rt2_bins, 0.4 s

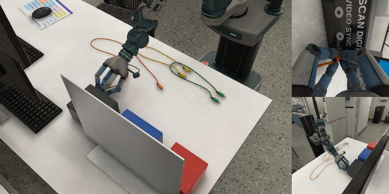R 828 -123 50, 88 -1 -48, 33 -72 61, 12, tips 0 -21 156, 12 0 158, 0 11 157, -19 0 156. Camera 1213 536 994, -41 -42 -81, -68 73 -4

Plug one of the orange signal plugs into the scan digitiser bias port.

0 115 128 131 128 128 128 231 128 128 127 128 128 128 128 128 128 128 128 128
